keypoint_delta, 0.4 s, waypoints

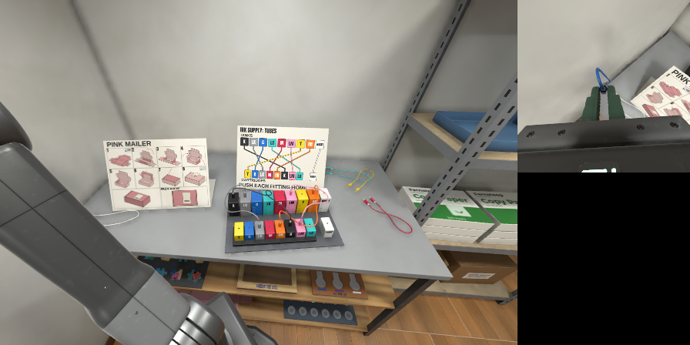R -717 213 488, -43 82 37, 66 0 75, 11. Base. Head -38 39. Camera 681, 0 62 78, 100 0 0

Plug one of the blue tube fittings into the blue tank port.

R501499500508500509494500493 B500500500
